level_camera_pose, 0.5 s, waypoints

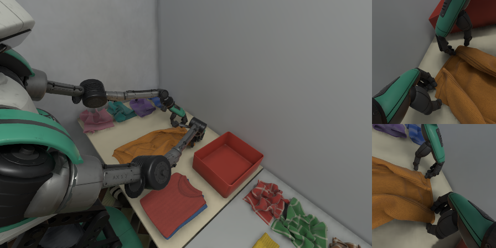R 89 686 684, 0 100 -5, 15 5 99, 33, tips 15 23 124, 21 71 125, 4 71 125, -13 71 122, -28 73 109. L 2 685 820, -6 100 -1, -100 -6 -3, 33, tips 15 -23 124, 21 -71 125, 4 -71 125, -13 -71 122, -28 -73 109. Base. Camera 707, 5 63 77, 100 -8 0
R522672421500600495515505599033t500500500i500500500m500500500r500500500l500500500 L500671455494600499400494497033t500500500i500500500m500500500r500500500l500500500 B500500500

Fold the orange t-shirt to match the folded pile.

R522673421500600495515505599033t500501500r500499500l500499500 L500673455495600499400494497033t500499500
